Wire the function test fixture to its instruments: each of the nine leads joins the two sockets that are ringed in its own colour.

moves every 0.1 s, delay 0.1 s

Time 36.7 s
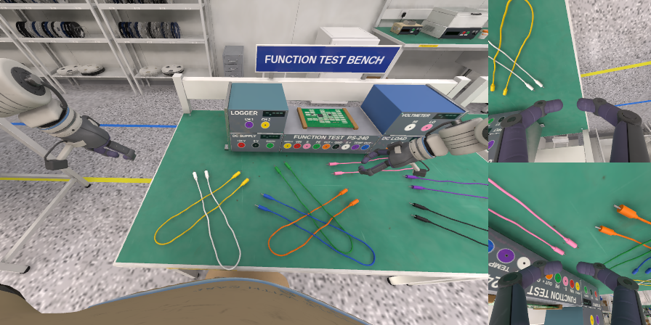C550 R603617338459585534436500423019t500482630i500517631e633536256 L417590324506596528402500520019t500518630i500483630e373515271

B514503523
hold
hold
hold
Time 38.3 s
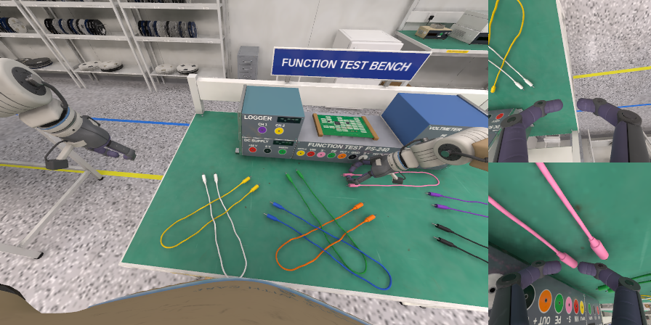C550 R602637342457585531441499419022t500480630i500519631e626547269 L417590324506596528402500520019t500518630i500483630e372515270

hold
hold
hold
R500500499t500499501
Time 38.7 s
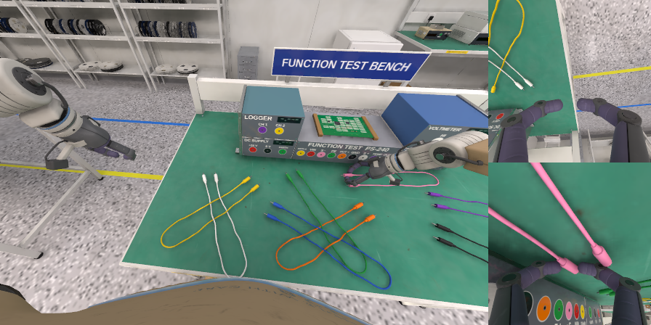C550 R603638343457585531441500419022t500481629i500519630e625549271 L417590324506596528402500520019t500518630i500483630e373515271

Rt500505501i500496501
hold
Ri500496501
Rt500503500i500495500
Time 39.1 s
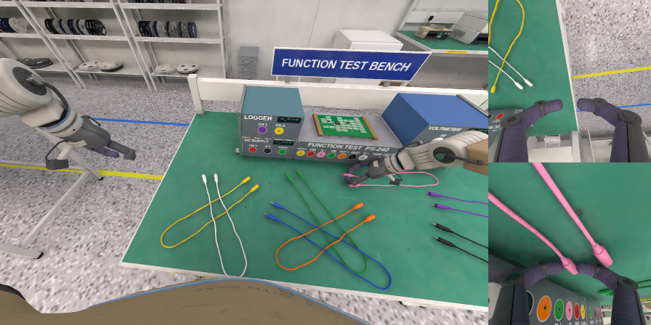C550 R602638343457585532441500419015t500485630i500516630e625549271 L417590324506596528402500520019t500518630i500483630e373515271

Ri500495500
Rt500500499i500497498
Rt500507495i500487492
Rt500514490i500477484
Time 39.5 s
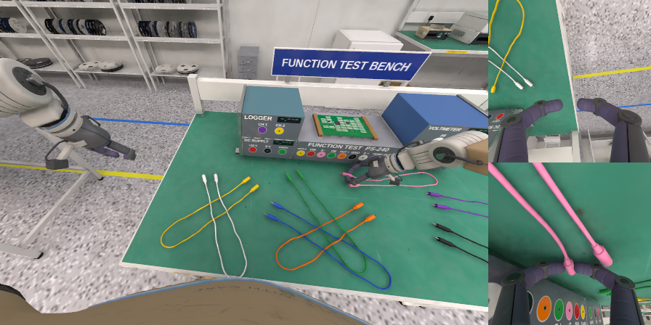C550 R602638343457585532441500419010t500486629i500513630e625549270 L417590324506596528402500520019t500518630i500483630e373515271

Rt500515490i500476483
Rt500514491
R500498499t500515491i500476482
Rt500517490i500473481
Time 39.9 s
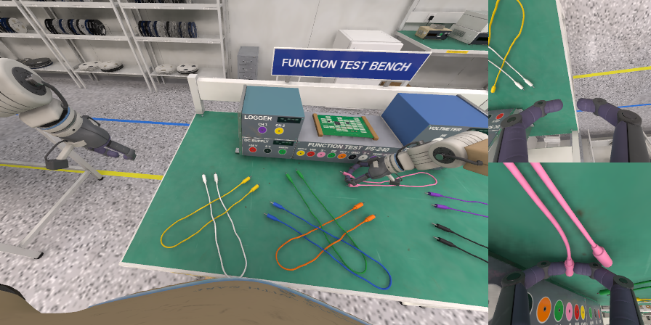C550 R602639343457585531441500419007t500488628i500512629e625549270 L417590324506596528402500520019t500518630i500483630e373515271

Rt500516490i500474482
Rt500513493i500478486
R500498499t500511494i500481488
R500496498t500513492i500478485
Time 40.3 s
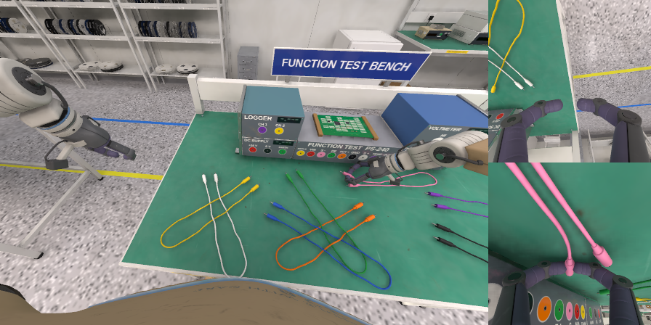C550 R603638343457585531441500419007t500488629i500512630e625548270 L417590324506596528402500520019t500518630i500483630e373515271

R499493497
R499488495t500509495i500483489
R499484492t500507496i500486491
R499480489
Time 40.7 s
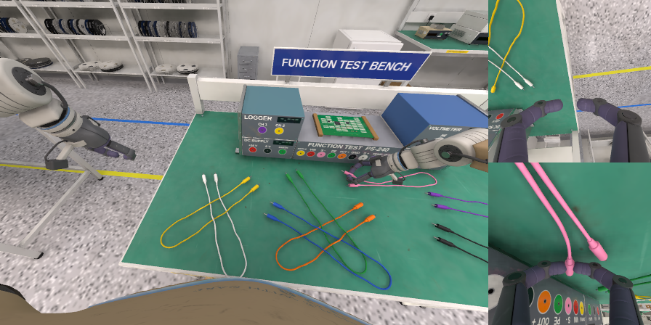C550 R602635341457585532441500419007t500488629i500512630e626547269 L417590324506596528402500520019t500518630i500483630e372515271

R499482490
R499489494
hold
hold
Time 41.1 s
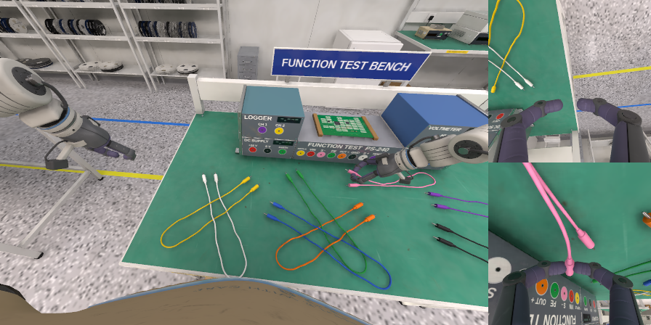C550 R602630339457585532441500419007t500488629i500512630e630543265 L417590324506596528402500520019t500518630i500483630e372515271

hold
R499489499
R498480499500501500500
R497477498498506499500
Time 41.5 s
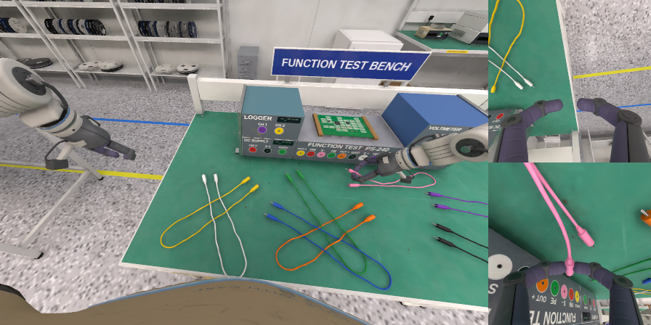C550 R602628339457585532441500419007t500488629i500512630e630542265 L417590324506596528402500520019t500518630i500483630e372515271

R492480497496513498500
R483481497495522497500t500508496i500485490e501487497
R474483497495529497500e498486501
R467489496496533497500t500510495i500482488
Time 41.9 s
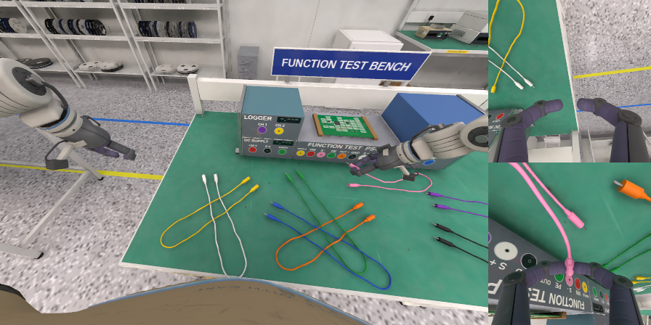C550 R597620338468588536424498436007t500488629i500512630e631537262 L417590324506596528402500520019t500518630i500483630e372515271

R463497496497534498500t500512493i500479485
R463503498499534499500t500513491i500477482
R465508500500533499500t500515490i500474480
R472512503502530499500t500517489i500472477
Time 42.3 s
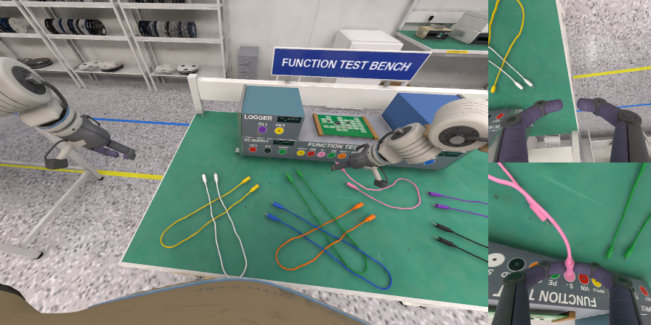C550 R583620338490590543402499479007t500488629i500512630e626534269 L417590324506596528402500520019t500518630i500483630e373515271

R480515506503526499500
R490515507502518500500t500518488i500471476
R496513507501510501500t500516490i500473479
R500507504501504500500t500513492i500477483
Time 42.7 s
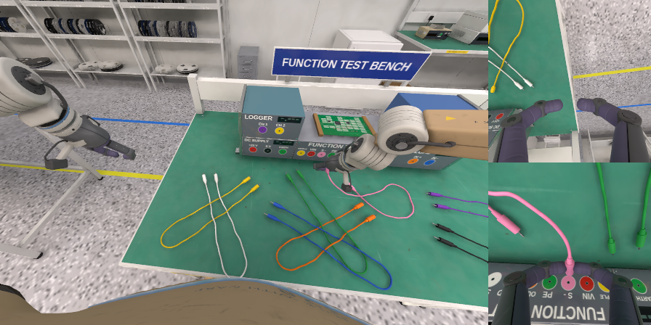C550 R577626340505588546401500511007t500488629i500512631e614538281 L418590324506596528402500520019t500518630i500483630e373515271

Rt500509495i500482488
R501499499t500508497i500484490
hold
Rt500508496
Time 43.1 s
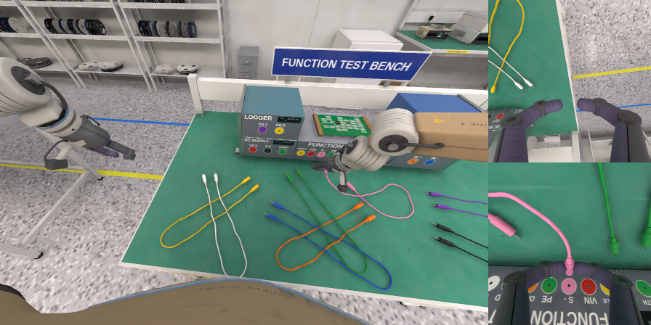C550 R576627341507588547401501513007t500488630i500512631e612539282 L417590324506596528402500520019t500518630i500483630e373515271

hold
R501497503
R502494510e494494503
R503494515e493496505
R503497516e493501505
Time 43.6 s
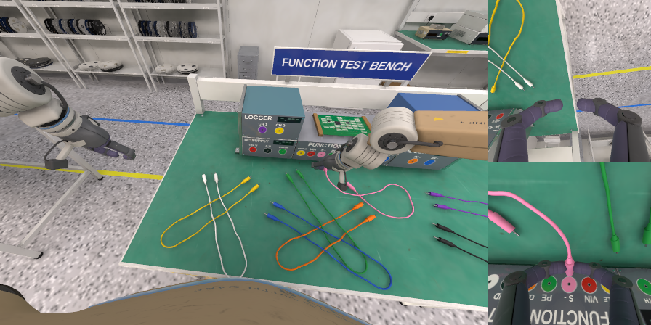C550 R577627344506588547401500513007t500488630i500512631e611539283 L417590324506596528402500520019t500518630i500483630e373515271

R502500514e493504506
R502500511501501500500e493503503
R501500509
R501500508
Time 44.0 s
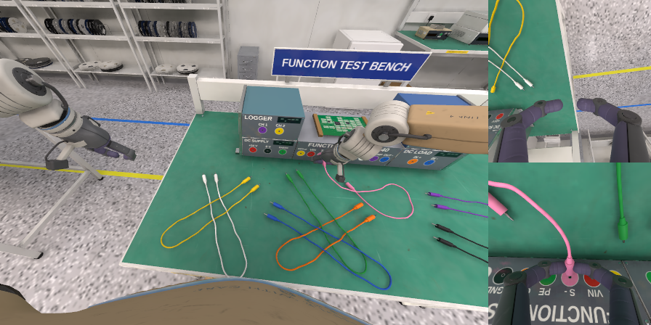C550 R578627350507588547401501513007t500488630i500512631e609539284 L417590324506596528402500520019t500518630i500483630e373515270

R501499507
R502499505
R502498505t500509495i500483488
R502498506t500511494i500480486
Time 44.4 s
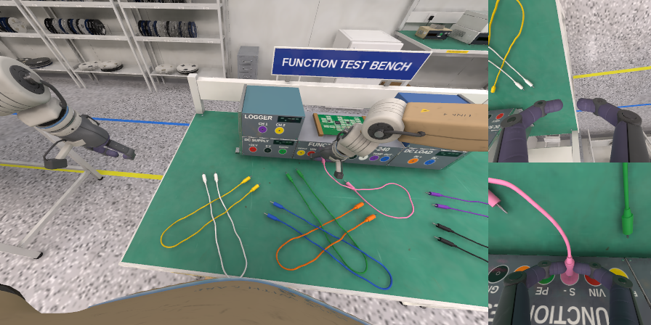C550 R578627353507588547401501513007t500488630i500512631e607539286 L418590324506596528402500520019t500518630i500483630e373515271

R501498506t500512492i500477483
R501497506t500514491i500475481
R502497507t500516490i500473478
R502497508t500518488i500471475
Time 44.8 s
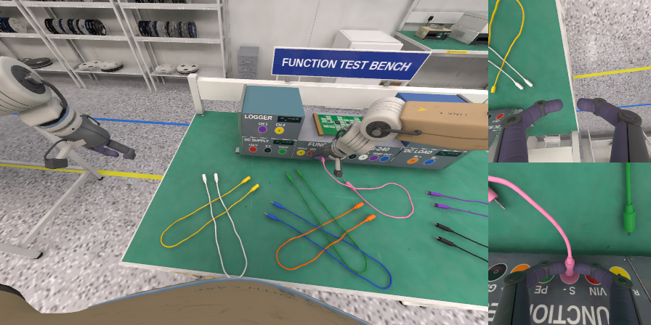C550 R578627355507588547401501513007t500488629i500512630e606540287 L418590325506596528402500520019t500518630i500483630e373515271

R502497509
R502497510t500518487i500471478
R502498508
R502497508
